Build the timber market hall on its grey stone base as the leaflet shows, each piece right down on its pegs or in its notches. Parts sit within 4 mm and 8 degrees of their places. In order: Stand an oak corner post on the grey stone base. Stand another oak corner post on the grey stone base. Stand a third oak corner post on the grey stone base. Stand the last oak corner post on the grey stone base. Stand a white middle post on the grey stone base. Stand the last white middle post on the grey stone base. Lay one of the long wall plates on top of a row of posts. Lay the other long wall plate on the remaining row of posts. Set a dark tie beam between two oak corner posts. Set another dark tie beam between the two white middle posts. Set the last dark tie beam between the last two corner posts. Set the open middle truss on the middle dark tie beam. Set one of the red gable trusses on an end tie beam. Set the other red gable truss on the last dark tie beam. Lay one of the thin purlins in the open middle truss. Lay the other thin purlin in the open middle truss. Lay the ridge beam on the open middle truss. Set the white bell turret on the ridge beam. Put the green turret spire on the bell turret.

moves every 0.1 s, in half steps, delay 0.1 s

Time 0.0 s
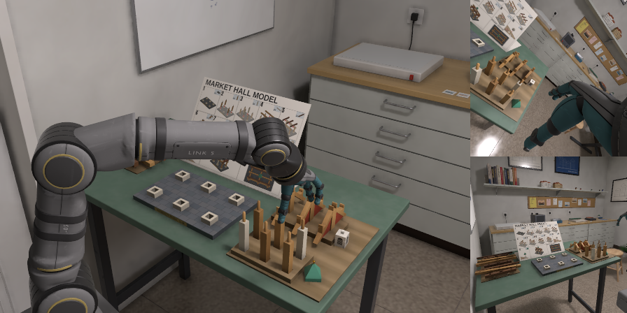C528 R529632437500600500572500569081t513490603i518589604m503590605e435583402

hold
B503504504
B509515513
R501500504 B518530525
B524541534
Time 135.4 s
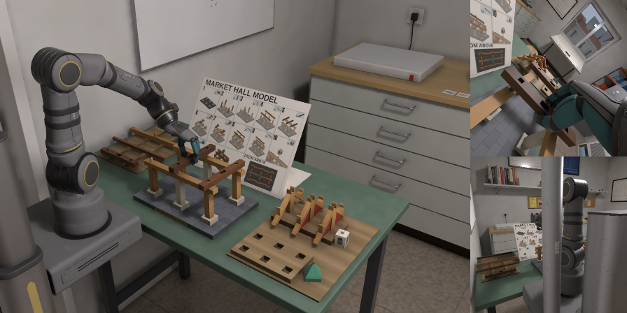C528 R468661541511599491579486440016t513525604i517553605m504553606e400582502

hold
hold
hold
hold
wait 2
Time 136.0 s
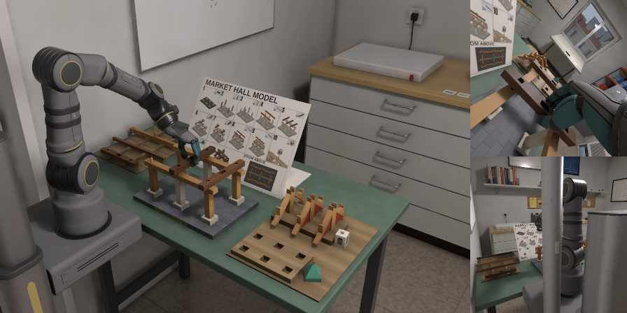C528 R468662541511599490579485441016t513525604i517553605m504553606e401582503

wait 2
R501508502
R502512500502500500500
R502516500
R500514500
hold
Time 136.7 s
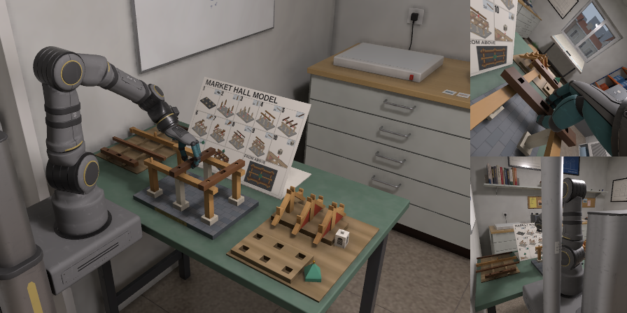C528 R468664541511599491579486441016t513525604i517553605m504553606e401582504

hold
R502502500
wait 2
Rt500506499i500496499m500498499
Rt501500500i500500501m500499500
R502500500t500499500i500501500m500501500
Rt500498500i500502500m500502500
Rt500498500m500503500
Rt500498500i500503500m500503500
Rt500496500i500504500m500505500
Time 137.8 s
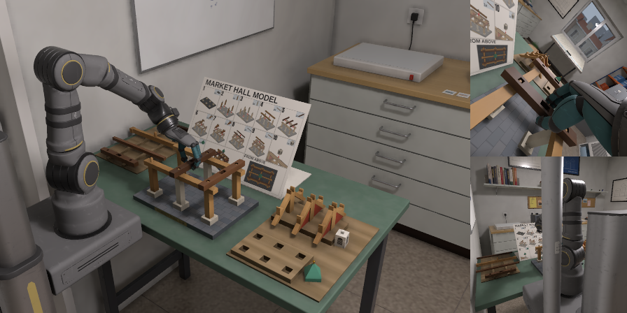C528 R468665541511599491579486440020t513523604i517555605m504555606e401582505

hold
hold
Ri500501500
hold
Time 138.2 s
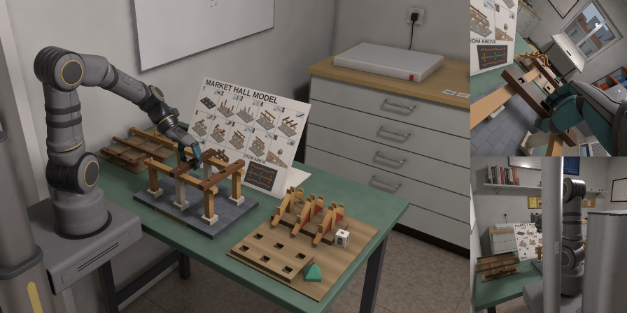C528 R468665541511599491579486440028t513519604i517560605m504560606e401582505

hold
R500494500
R500484500
R497468503
R492454508500498500500
R478452521500492502500
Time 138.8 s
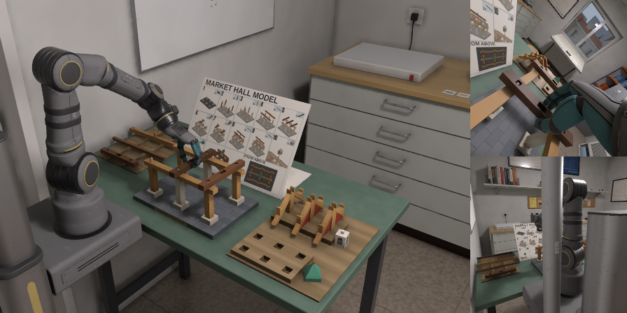C528 R468662542511599491579486440029t513519604i517560605m504560606e401582503

R461464540500482502500
R445484554499472504500
R436506564499462504500
R434520566499456504500
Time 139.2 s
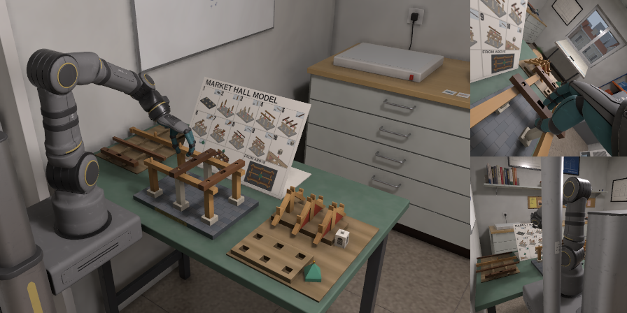C528 R461657548511599492585487449029t513519604i517560605m504560606e399582500

R433526568499452506500
R431530567500450506500
R431530567500450506500
R432532565500450506500
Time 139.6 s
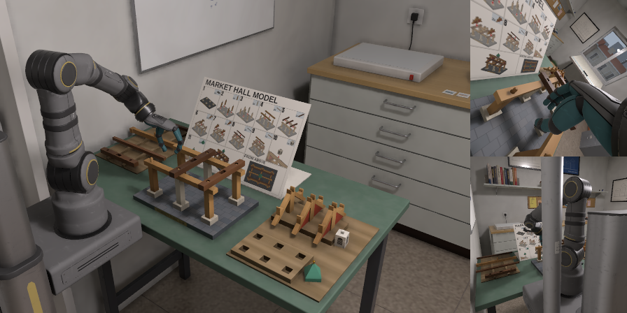C528 R451661558510599494595489472029t513519604i517560605m504560606e399582499

R432530565500450506500
R431532567500450506500
R431530567500450506500
R433532568500450506500
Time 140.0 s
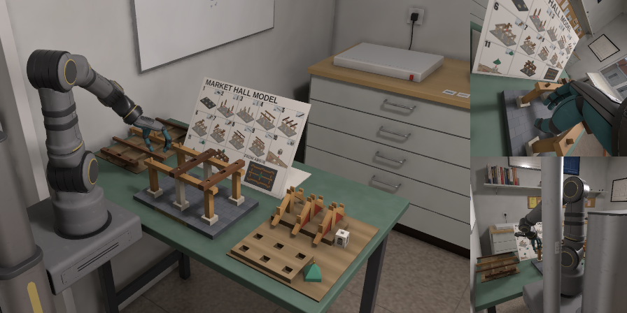C528 R440666569509600496600491499029t513519604i517560605m504560606e398582501

R434530566500450506500
R434530566500450506500
R431530567500450506500
R431530567500450506500
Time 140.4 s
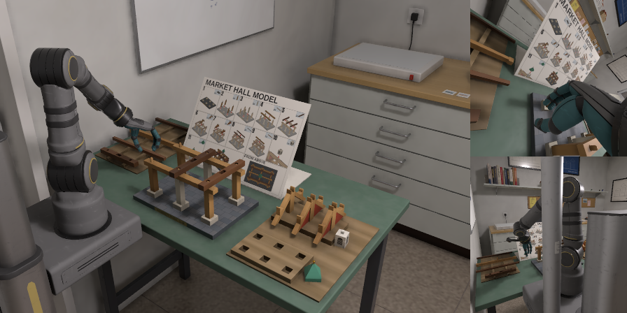C528 R429671579506600498597494526029t513519604i517560605m504560606e398582505

R431532567500450506500
R434532566500450506500
R434530566500448506500
R433530568500450506500
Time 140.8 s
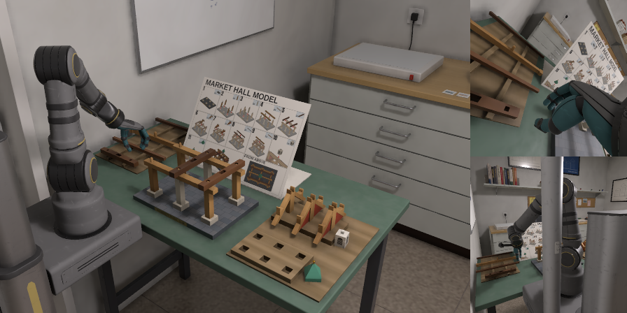C528 R418676590504600499586497551029t513519604i517560605m504560606e398582511

R431530567500448506500
R431532567501454504500
R434536566501460504500
R442538557501472504500e483520558
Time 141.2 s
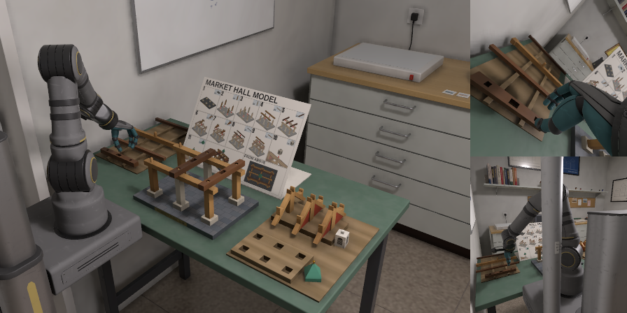C528 R407681601501600500570499572029t513519604i517560605m504560606e397583519

R458538543501482502500
R475530527
hold
hold
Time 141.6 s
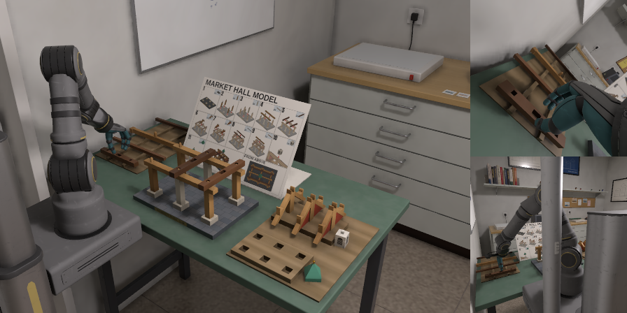C528 R400686607501600500562500578029t513519604i517560605m504560606e395586527

hold
hold
R500516498
R500530498500500502500
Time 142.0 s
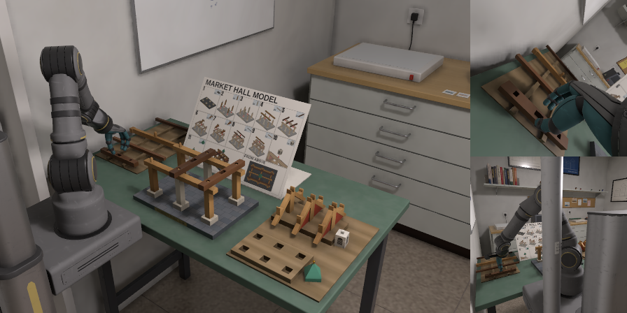C528 R400687608500600500562499578029t513519604i517560605m504560606e394587528

R500536498
R502530499
R502520499
R502512499
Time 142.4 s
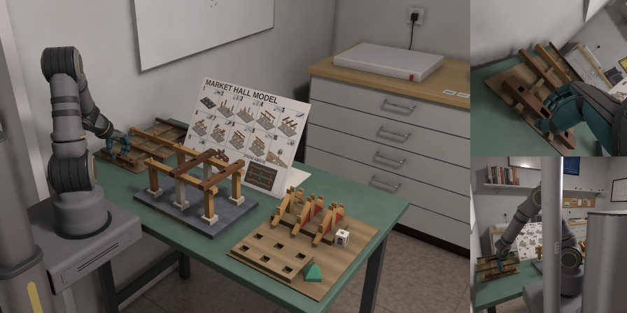C528 R400692607500600500562500578029t513519604i517560605m504560606e393588531

hold
hold
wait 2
R502500500t500505500i500495500m500494500
R502502500
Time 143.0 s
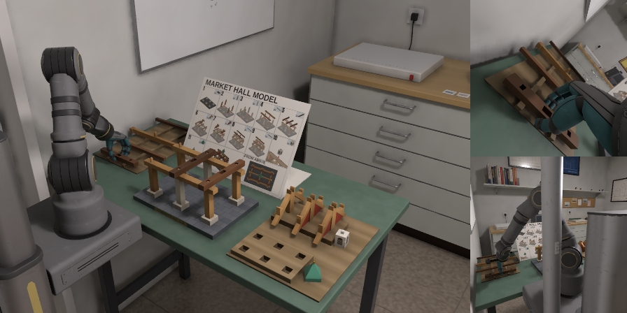C528 R400693607500600500562500578029t513519604i517560605m504560606e393589532

Ri500495500m500494500
Rt500504500i500494500m500494499
Rt500504500i500495500m500494499
Rt500499500i500499500m500499500
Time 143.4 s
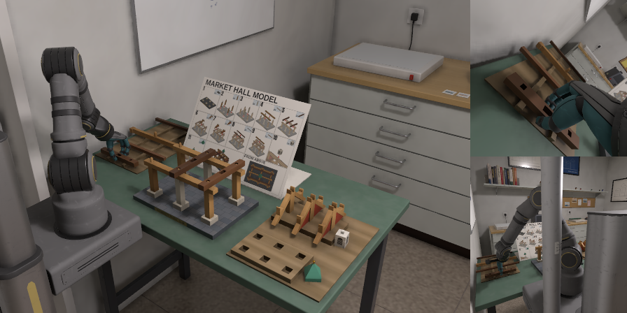C528 R400693607500600500562500579018t513523604i517554606m504554606e393589532

Rt500506498i500497498m500499499
R500498498t501511496i500494497m500497498
R500486498t501514496i500492497m500496498
R502470499
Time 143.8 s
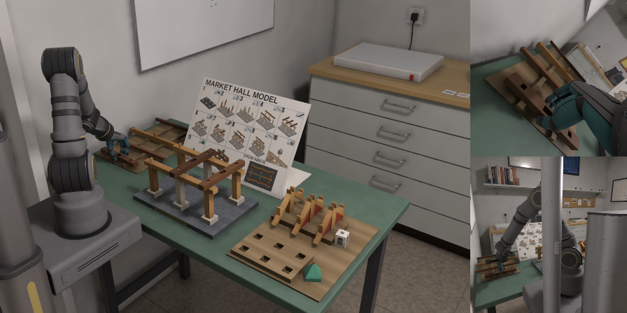C528 R400693607500600500562500578016t513524604i518552605m503553605e393589532

R507444496
R511422490500502500500m500495499
R521412481500512500500
R530412471500524500500
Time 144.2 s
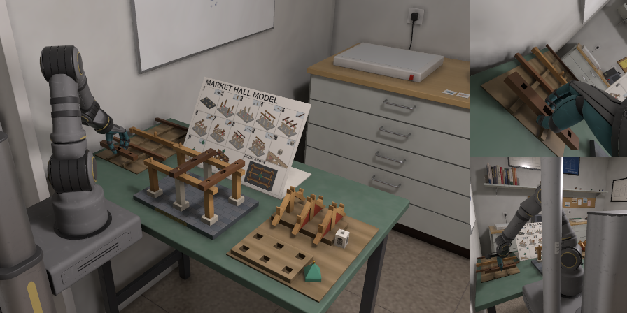C528 R400685607500600500562500578015t513525604i518552605m503553606e394586527

R538424464500536500500
R541436461500544500500
R543450461498548500500
R543458459498550500500
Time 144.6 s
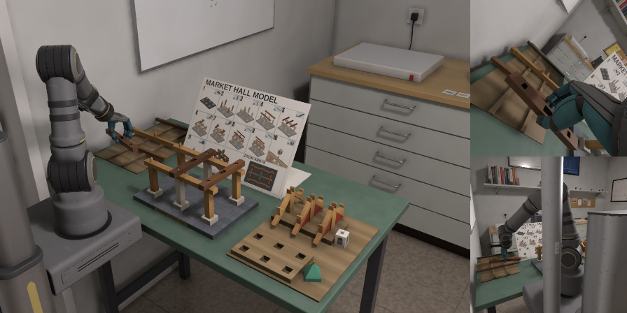C528 R405674602500600501574500568015t513525604i518552605m503553606e396583517

R546464458498550500500
R549468455500550500500
R551472453500550500500
R551476453500550500500
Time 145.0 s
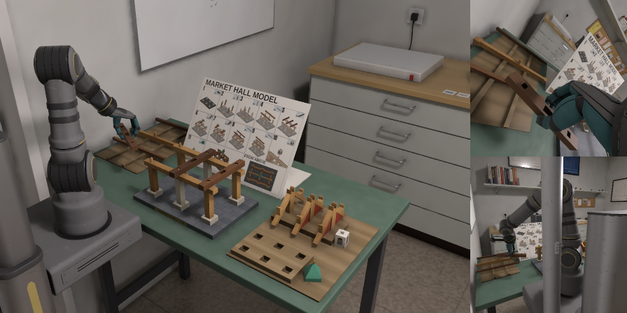C528 R413667595500600500590500543015t513525604i518552605m503553606e397582513

R551478453498550500500
R551480453498550500500
R552482451498550500500
R552482451500550500500
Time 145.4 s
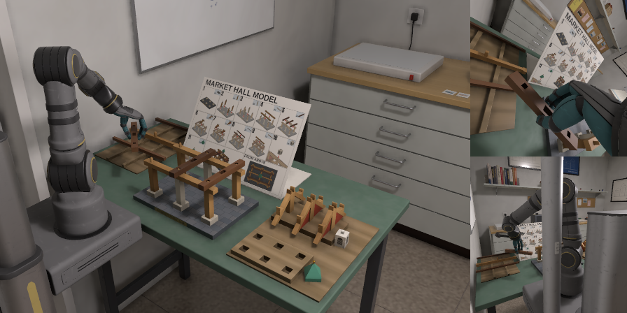C528 R421664587500600500599500517015t513525604i518552605m503553606e398582510

R552482451500550500500
R552482451500550500500
R554484452498550500500
R552484451498550500500
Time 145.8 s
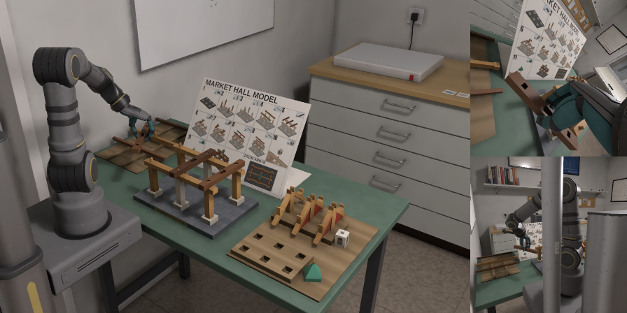C528 R428661580500600501599500489015t513525604i518552605m503553606e398582508

R554484452498552500500
R552482451500552500500
R552482451500550500500
R552484451500550500500
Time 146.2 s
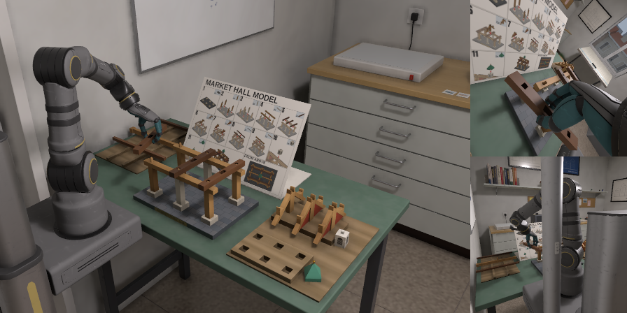C528 R436659572500600500593500463015t513525604i518552605m503553606e399582508

R557486448500546500500m501495497
R557488448498540500500
R548496457498528500500
R535504468
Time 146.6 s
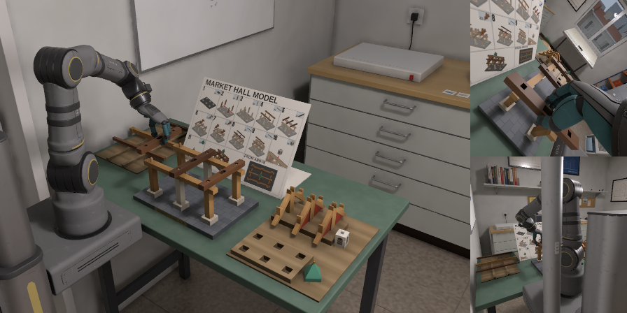C528 R444657565500600500582500443015t513524604i518552605m504552605e400582507

R521508481500508500500
R513508489
R508504494
hold
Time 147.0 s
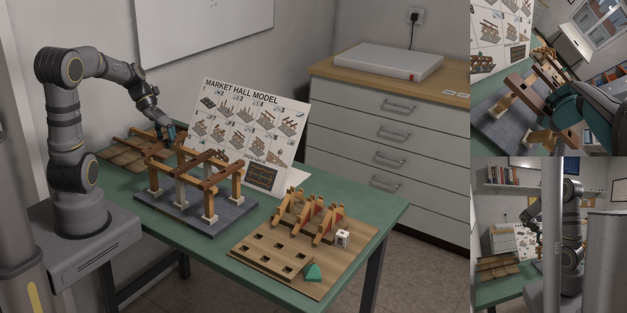C528 R448658561500600500578500437015t513524604i518552605m504552605e400582507

hold
hold
R502504500
R502510500500498500500
R502514500
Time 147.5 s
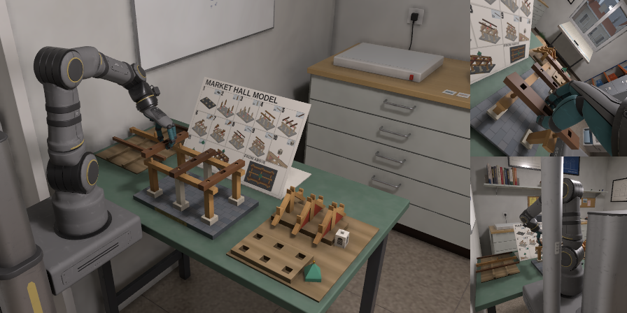C528 R448658560500600500578500437015t513524604i518552605m504552605e400582507

R502516500
R502518500
R502518500
hold
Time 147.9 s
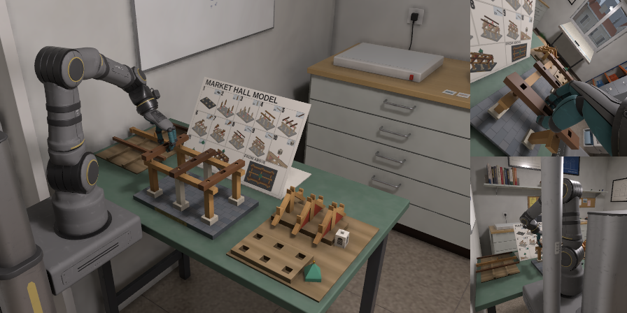C528 R449661561500600500578500438015t513524604i518552605m504552605e400582508

hold
hold
hold
R500506500
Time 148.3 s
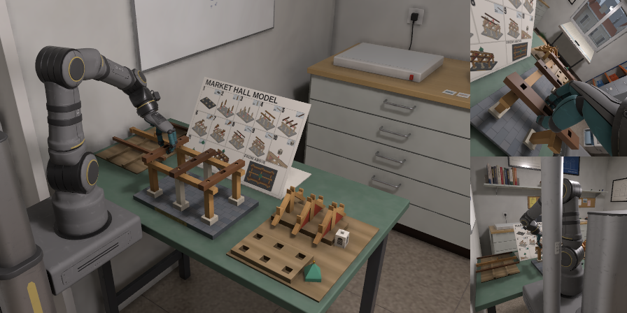C528 R449662561500600500578500438015t513524604i518552605m504552605e400582509

R500512500
R502516500
R502514500
hold
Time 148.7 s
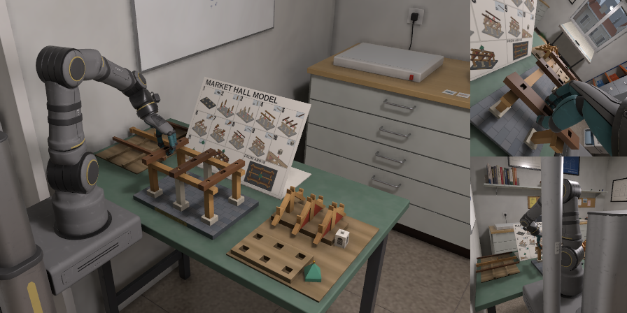C528 R448664561500600500578500438015t513524604i518552605m504552605e401582509

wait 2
Rt501510498i499494499m500497499
Rt500503500i500498500m500499500
Rt500499500i500501500m500501500
Rt500499500m500501500
Rt500498500i500502500m500502500
Rt500498500i500503500m500503500
Rt500497500i500504500m500503500
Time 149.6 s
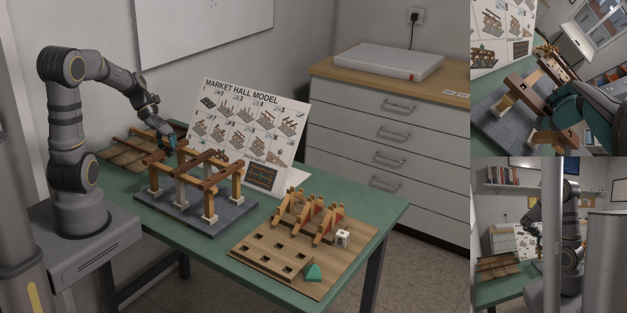C528 R448665561500600500578500438019t513522604i518554605m504554605e401582510

Rm500504500
Ri500503500
hold
Rm499501500
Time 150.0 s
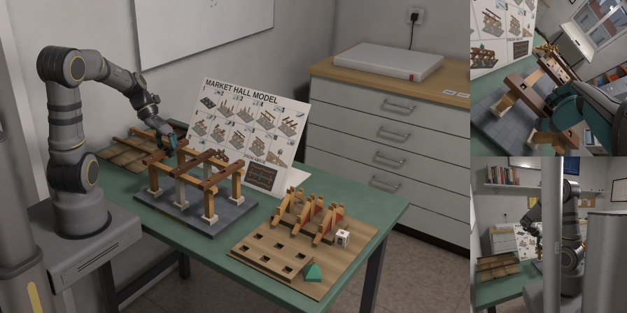C528 R448665561500600500578500438025t513520604i518558605m504558605e401582510

hold
R502496499
R502488499
R502474499
R507452498
R514432495
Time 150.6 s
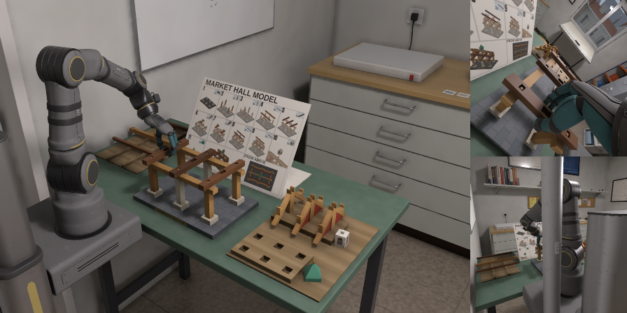C528 R449663560500600500578500438027t513520604i518559605m503559605e401582509

R536422487
R562424475
R592442462
R615464453
